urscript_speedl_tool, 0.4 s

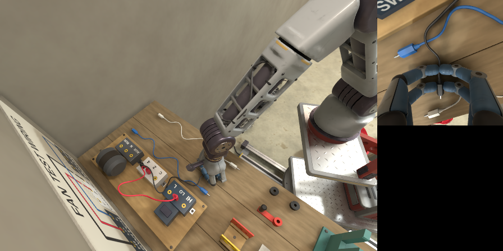R 46 658 261, -4 100 -2, -43 0 90, 0, tips 18 -8 130, 18 6 130, -18 13 129, -18 -14 129. Base. Camera 655, -4 80 60, 100 5 0

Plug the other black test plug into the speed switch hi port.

speedl(in_tool([0.003, 0.000, -0.024, 0.00, 0.00, 0.00]), a=5)
rq_move(255)
set_thumb([0.000, 0.000, 0.000])
set_index([0.000, -0.003, -0.002])
set_middle([0.000, 0.000, 0.000])
set_ring([0.000, 0.000, 0.000])
set_base([0.000, 0.000, 0.000])
